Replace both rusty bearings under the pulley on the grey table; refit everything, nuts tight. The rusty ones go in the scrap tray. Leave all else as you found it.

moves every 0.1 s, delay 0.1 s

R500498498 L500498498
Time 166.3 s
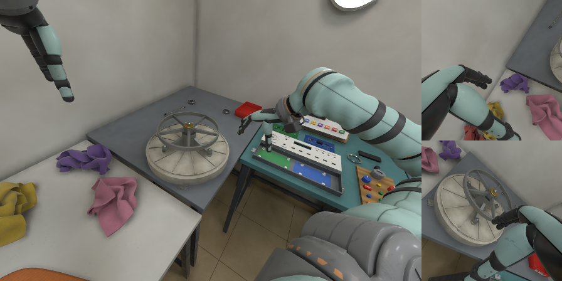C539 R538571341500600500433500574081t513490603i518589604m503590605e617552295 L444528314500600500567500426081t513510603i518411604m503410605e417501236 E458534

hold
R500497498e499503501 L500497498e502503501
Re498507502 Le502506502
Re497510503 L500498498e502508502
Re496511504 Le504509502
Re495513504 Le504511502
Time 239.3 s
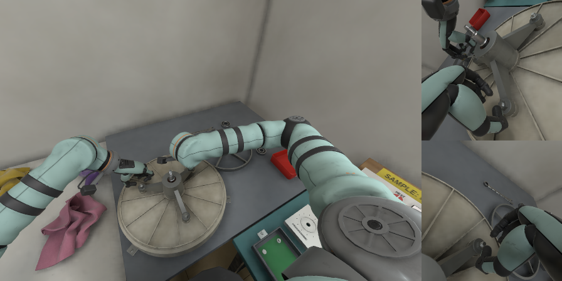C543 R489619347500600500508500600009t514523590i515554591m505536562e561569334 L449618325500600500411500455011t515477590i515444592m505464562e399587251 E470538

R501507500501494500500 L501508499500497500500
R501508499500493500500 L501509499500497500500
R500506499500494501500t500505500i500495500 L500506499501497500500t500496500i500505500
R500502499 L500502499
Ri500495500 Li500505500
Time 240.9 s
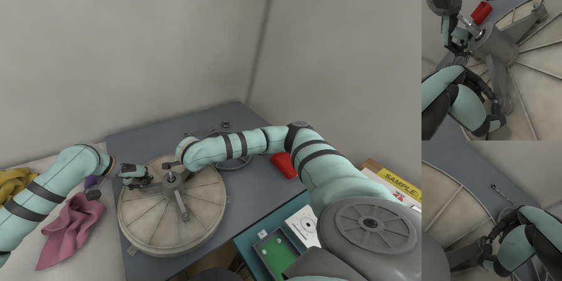C543 R489623347500600500497500600003t515527590i516548592m505536559e564572333 L449623325500600501414500450003t514474590i515452592m506464560e400590249 E470538

R499499499500479500500 L499499498500478500500t501493497i502508496m500500499e497507491
R499499499500472500500t501509496i502491495m500500499 L499499498500472500500
R500499499500467500500 L499500498500467500500t502492497i502509495m500500498
R500499499500464500500 L499500498500464500500e502509494
R499500498500462500500t501510495i501489494m500500499 L499500497500461500500t502490496i501510494
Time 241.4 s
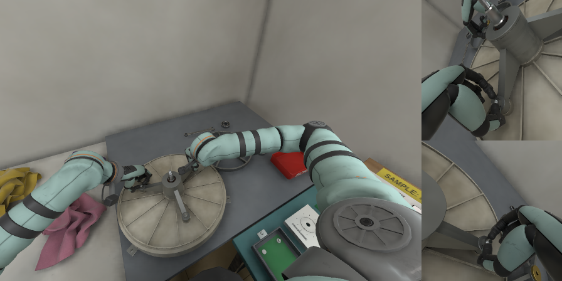C543 R488623347500600500450500587003t515527590i516548592m505536558e573570331 L448623325500600500448500415003t514473590i517452592m506464558e398592245 E470538

R499500498500459500500 L500500497500459500500
R500500498499457500500t501511495i500488493m500500499 L500500497500457500500t502490495i498511493
R500500498499456500500 L501500497500455500500t503489495i495510494m500499499e527517509
R500500498500455501500t503512494i499487492m500501499 L500500497500454501500t504488494i495511493
R500500499500453501500 L500500497500452501500e542518514
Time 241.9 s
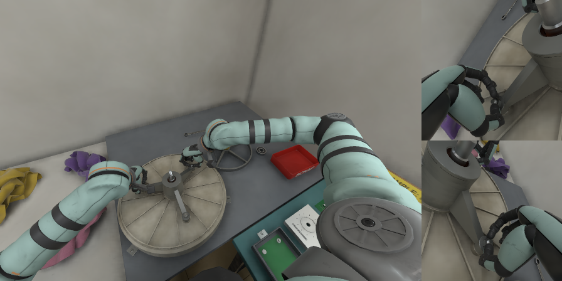C543 R488623347501600499403501524002t513528590i518548592m505536557e581562329 L448623325500600499526499404002t513473590i520453592m506463557e406599247 E470538

R500500499500452500500t503513494i501485491m500500499 L500501496500450500500t504487493i499513492m500500499e540509518
R499500499500450500500 L500500497500449500500e551511516
R499500499500458501500t501508497i501491495 L501500497500459501500t502492496i500509495
R500500499500479501500t500501500i500499500 L501501498500479501500t499499499i501502499m500500501
R500500499500494500500t500499500i500501500 L501501498t499501500i502499500
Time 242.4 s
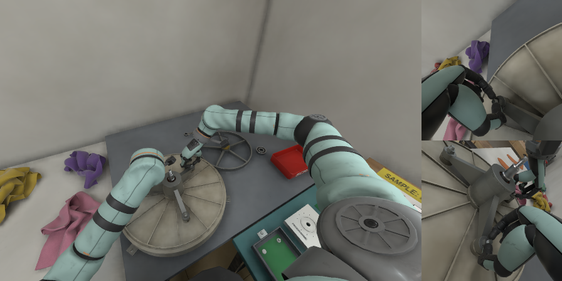C543 R487622347500600500416500446003t515527590i515548592m505537556e571566332 L448622324500600499589499454003t515473590i517452592m506463556e432607253 E470538

Rt499498500i500502500 Lt499502500i501498500
Rt500497500i500503500 Lt499503500i501498500
Rt500497500i500503500 Lt500503500i501497500
Rt500496500i499507499m500500503 Lt500504500i500493500m500500502
Rt500498500i499505499m500500504 L500498498t500502500i498494500m500501504
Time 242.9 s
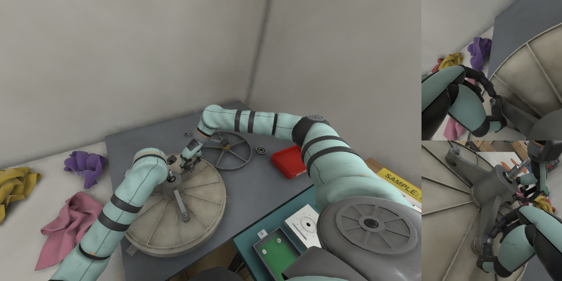C543 R488623347500600500417500444008t514524590i515552592m505537556e570566332 L448623324500600499590500456008t514476590i519449591m506463557e435608253 E470538

Rm500500505 Li497496500
Li497499500m500500503
Rm500500502
R499499499m500500501 Li498500500
Ri500499500m500500501 Lm500500501
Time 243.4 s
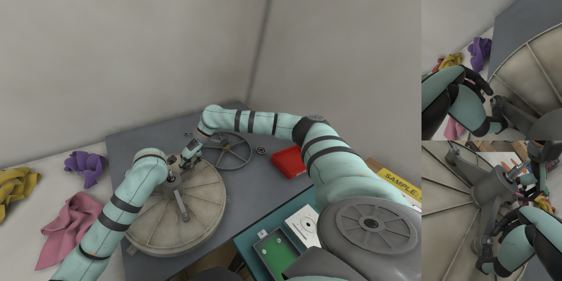C543 R487623347500600500417500444011t514523590i514556591m505537561e570566332 L448623324500600499590500456011t514477590i515444591m506463561e435608253 E470538

hold
hold
R500499499501525500500 L500498499501525500500
R501499499501550499500 L499498500501549500500
R501498498500553500500 L497498498499553500500
R500497498500548501500e515491495 L499498498499550499500
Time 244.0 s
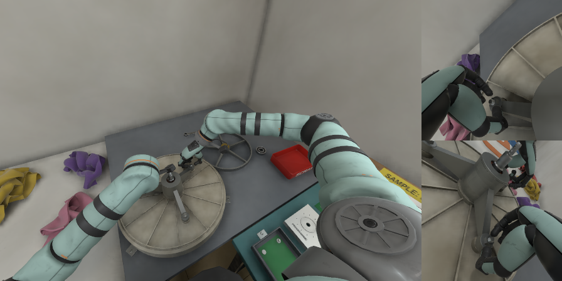C543 R487623347501600500402501479011t514523590i515556591m505536562e576563331 L448623324499600500568501427011t514477590i514444591m506463562e416600252 E470538

R501498498500548501500e508508495 L500498499500550499500
R501499499501551500500 L501498500500551499500
R501498500501554500500 L501498501500554499500
R500498500501557501500 L500498501500557498500
R500498500501558500500t500504500i500496500 L499497500500558498500t500496500i500504500
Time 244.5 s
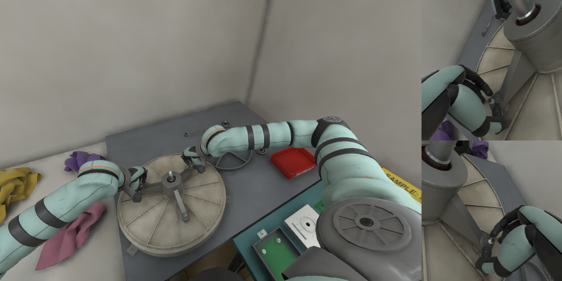C543 R488623347500600499427501568011t514523590i515556591m505536562e579566330 L448623325498600499477499403011t514477590i514444591m506463562e396589246 E470538

R500498499501559499500i500495500 L500497500501558498500i500505500
R501498499502549499500t500504500 L501497500501549498500t500496500
R500498499502526498500i500495500 L502497500501526499500i500505500
R501498499t500502500i500495500 Lt500498500i500505500
Rt500497500i500495500 L501497498500501500500t500502500i500505500
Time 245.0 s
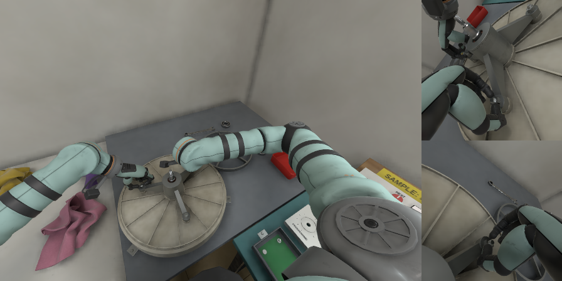C543 R489623347499600500507500600005t514526590i515551592m505536562e562572333 L449623325500600500410500457005t514473590i515449592m506463562e397583250 E470538

R501499499500491500500t500499500i500499500 L500498498500491500500t500501499i500501499
R500500499499468500500t501503498i501496497m500500499 L499500499499468500500t501498499i501503498m500500499e492506487
R500499499499449500500t501507497i501493495m500500497 L498500499499449500500t501497499m500500498
R499498498500442500500t501509496i502492495 L499499497500442500500t501496499i501505498m500500497e496508489
R499498499501442500500m500500497 L499498497501442500500t501496499m500500497
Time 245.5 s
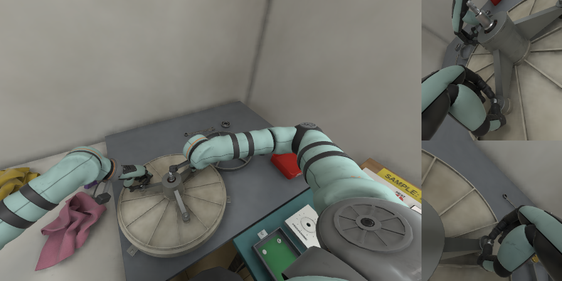C543 R489623347500600499466501594003t515526590i515548591m505537561e571571331 L448623325499600499436499423004t515473590i516451592m506463561e394584246 E470538

R500499498500445501500i502490496m500500497 L499499497501445500500t501495499i501507497m500500497
R500499498500447501500 L500499497501448501500t500495498i501508496m500500497
R499499499500449501500t501508497i501490495m500500497 L500499498501449501500t500494498i501509495
R499498500500450501500t501507498 L500499498501449501500t500495498m500500498
R499498500500449501500t501503499i500496498m500500499 L500499497500448501500t500497499i501504498m500500499
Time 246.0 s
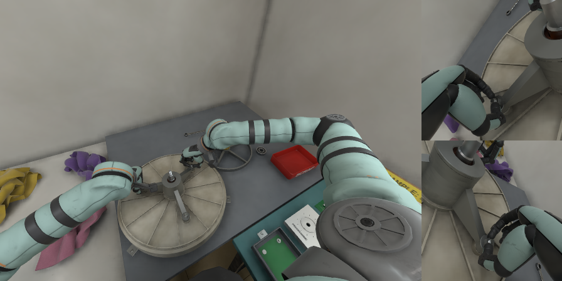C543 R488623347501600500402501518003t514527589i517548592m505537557e580563329 L448623325500600499533499406003t515472590i515451592m506463557e403591251 E470538

R499499499499449500500t500500499i500501500m500500502 L501499497500449500500t501500500i500499500m500500501
R499499498499459501500t500499500m500500502 L501500498501460501500t500501500i500498500e550520509
R499498498500479501500t500498500i500502500 L501500499500480501500t500502500i500497500
R499498499500503500500t499497501i499502500 L501499498500503501500t500503500i500497500
R499499499500527499500t499496500i499504499 L500498498501526501500t500504501i500496500
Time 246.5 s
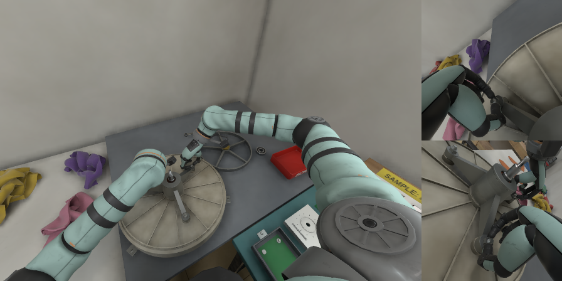C543 R487623347500600500416500445005t515526590i517550593m505537557e570567332 L448623324501600499589499455005t515474589i515449592m506463557e425601256 E470538

R500498499501541499500i499506499m500500502 L499498499500541500500i499495500m500500502
R501498498501546500500t500499500i498505499m500500504 L499498499500547499500t500501501i499497500m500500503
R501498498501548501500i499502500m500500504 L499498499500549499500m500500504
R501498498500549501500i499500500e509507495 L500498500500551499500
R501499499500551500500 L500498500500552499500
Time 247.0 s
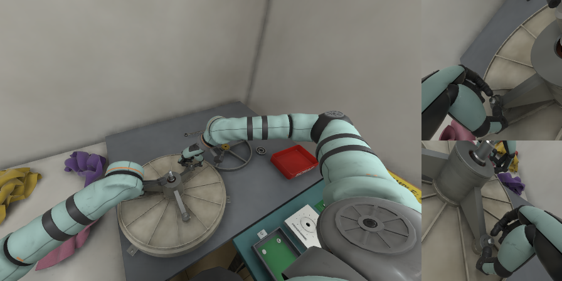C543 R488623347501600500401501515011t514523590i515556591m505536561e580561330 L448623324499600499537500407011t515477591i514444592m506463560e403591251 E470538

R501499501501554500500m500500501 L500498500501554499500m500500501
R500497501501557500500 L500498501501557499500
R500497500501559500500t501504500i501496500 L500497501500558499500t500495500i501505500
R500498499502559499500 L500497500500558499500
R500498499502549499500i500495500 L501497500501549498500i501506500
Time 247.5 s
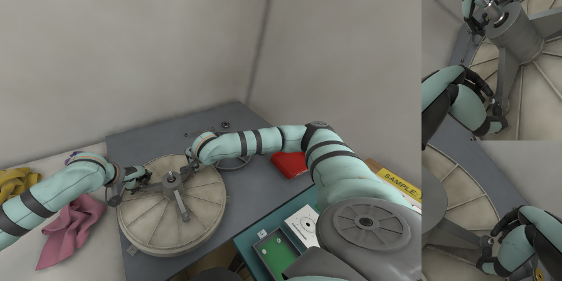C543 R488623347499600498463501593010t514524590i515555591m505536562e572571331 L448623325498600499438498422009t515476591i514445592m506463562e393582247 E470538

R500498499502526499500t500502500i500495500 L502497500501526498500i500506500
R501498499i500495500 Lt500503499i500502499
Rt500497500i501495500 Lt500500498i500503498
R501499499500491499500t500499500i500499499 L500498499500491500500t500495497i501505496m500500498
R500499499499468499500t501503498i501496497m500500498 L498499499499468500500t501492496i502508495m500500497e490502488
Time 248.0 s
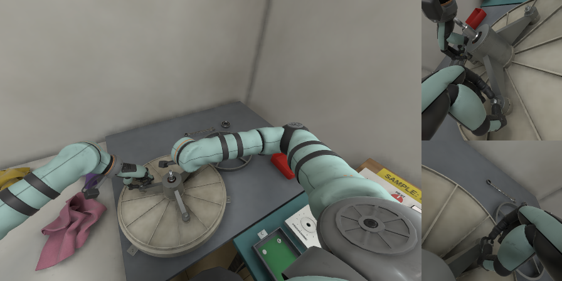C543 R489623347499600500508500600004t515526590i515549592m505536562e561573333 L449623325500600501410500457005t515475590i515451592m506463562e396581251 E470538

R500499499499449500500t501508497i501493495m500500497 L498499498499449501500t501493497
R500499499500442500500t501508497i502492496 L499499497500443500500t501492498i502509496m500500497e495505491
R499499499501441500500t501509497i502491496m500500497 L500499497501442500500
R499499499500444500500t500508497 L500500497501444500500t501493497m500500497
R500499499499446501500m500500497 L500500497501446500500i500510495
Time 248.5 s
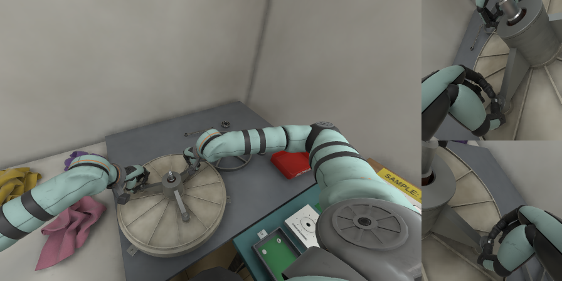C543 R488623347501600500428501570003t515527590i516549591m505537559e579568329 L448623325499600499475499403002t514472590i517451592m506463558e393582247 E470538

R499499499500447501500 L500500497501447500500
R499499500500449501500t501507497i500492496m500500498 L501500498500449501500t501494498i500508496m500500498
R499499500500449501500t501503499i500497499m500500501 L501500497500449501500t500497499i501503498m500500499
R499498499500449501500t499500500i501500500 L501500497500449501500t499500500i502500500m500500501
R499498499499461501500t499499500i500501500 L501500498500461501500t499501500i501499500e532504517
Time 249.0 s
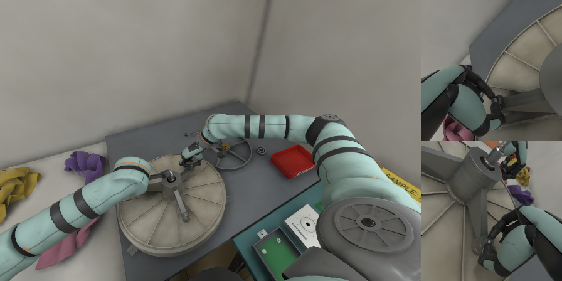C543 R488623347501600500403501477003t515527590i516549592m505537556e577565331 L448622324501600500569499427003t515472590i515451592m506463555e409590257 E470538

R499499499499481501500t499498500i500502500 L501500499500482501500t500502500i501498500
R499499499500509500500t500497500i500503499 L500499499500509501500t500503501i500497500e491492500
R500498499501537499500t499495501i500504500 L500498498500536500500t500505500i500496500
R501498499501550500500t500497500i500504500 L500498498500550500500t500505500e460490479
R501498498501551501500t500499500i499503500m500500503 L499498499501552500500t500502500i499496500m500500502
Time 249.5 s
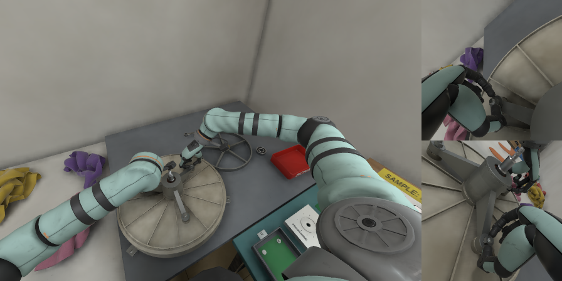C543 R488623347501600500405501469008t514524590i517553592m505537557e575565330 L448623324500600499575499434008t514476590i517447592m506463556e411589258 E470538

R500498497500549500500e510498496 L499497500501551499500t500499501m500500504
R500498499500550500500i499501500m500500503e503517496 L500498500500552499500i498499500m500500504
R500498501501553501500t501500500i499501500m500500502 L500499501500554499500m500500504
R501498501501556501500m500500502 L500499501500556499500
R501498499501559500500t501502500i500498500 L500498500500558499500t501498500i500503500
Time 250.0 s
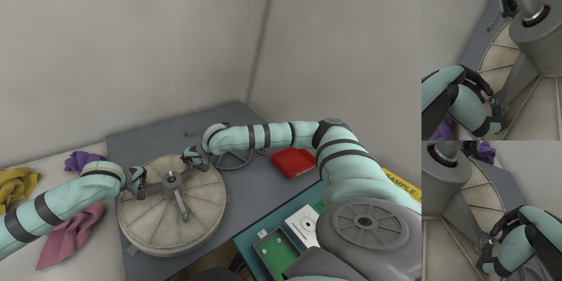C543 R488623347501600499421501561011t514523590i515556592m505536561e580567329 L448623325499600499486499401011t514477590i515444592m506463561e394582248 E470538

R500498499501560500500t500505500i500495500 L500497500501558499500t501495500i501505500
R500498499501556499500i500495500 L500497500501555498500i501505500
R500498499502535499500i500495500 L501497500501536498500i500505500
R500498499502512499500t500497500i500495500
Ri500495500 L502497499500502500500t500502499i500502499
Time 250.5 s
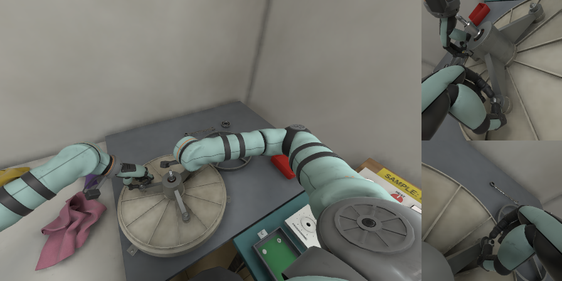C543 R489623347499600500506500600005t514527590i515551592m505536562e563574332 L449623325500600500410500456004t515473591i515449592m506463562e395578251 E470538

R501498498500500499500 Lt500498498i501505497m500500499
Rt501503499i501497498 L500499499t501494496i502507495m500500497
Rt501507498i502494496m500500498 Lt500495498i501505497
Rt501509496i502492494m500500497 Lt500494498i501507497m500500497
R500499498500497500500i501492495 L500499498500498500500t500493498m500500497
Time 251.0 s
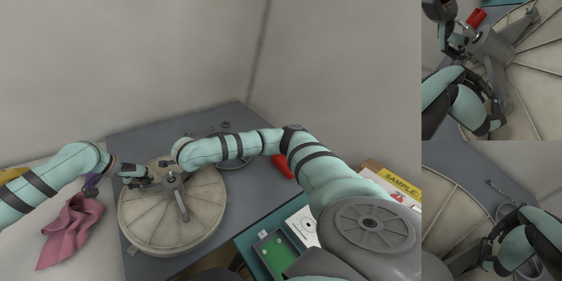C543 R489623347500600500508500600004t515526590i516548592m505536562e561574332 L449623325500600500410500457003t515473590i516451591m506463560e395578252 E470538

R500499499499478500500t501508497i501490495m500500497 L499499498500478501500t500492497i501508496
R500499499499455499500 L498500498500454501500t501491497i502509496m500500497e487499486
R500499499500444500500m500500497e542487492 L499500497500444500500
R500500499500441500500 L499501497500442499500
R500500499500442500500 L500501497501443499500i501510494m500500498
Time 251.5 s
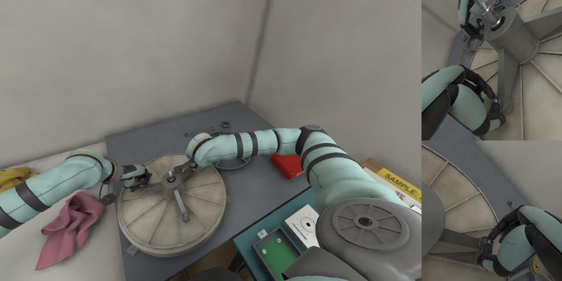C543 R488623347500600499453501588003t515527590i515548592m505537557e574572330 L448622325499600499447499415003t515472590i516451592m506463556e391577248 E470538

R500500499500445501500m500500498 L500500497501445500500
R500500499500447501500 L500500498501447500500
R500499499500449501500 L500500498500448500500m500499499
R499499500500448501500t500505498i501494497 L500500497500447501500t500496498i501506497
R499499500500445501500t500501500i500499500m500500501 L500501497500444501500t499499500i500501500m500500501
